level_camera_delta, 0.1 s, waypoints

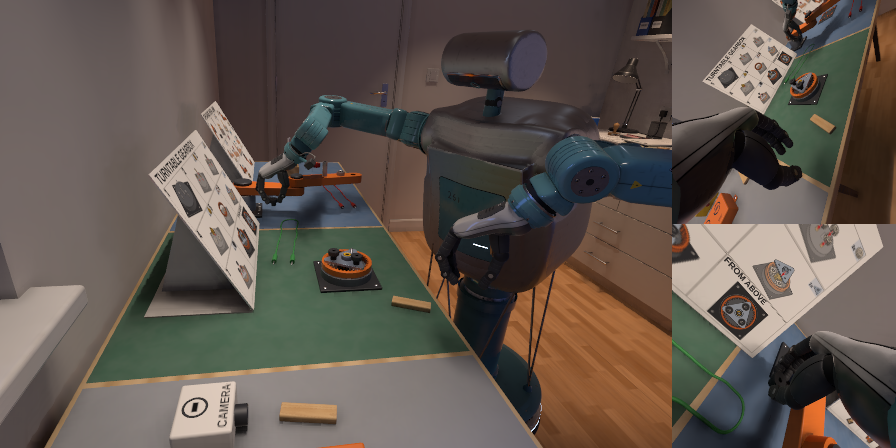R -161 371 1062, 0 98 19, -100 0 -2, 17, tips 15 32 124, 24 64 126, 7 63 125. L 226 307 540, 0 100 0, 91 0 -42, 29, tips 15 -25 124, 24 -69 125, 6 -68 125. Base. Camera 440, 2 38 92, 100 -5 0

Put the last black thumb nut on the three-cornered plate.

R527473466500476500486t501508498i499495499m500496498 L500500500500500500501t500500500i500501500m500500500 B500500500
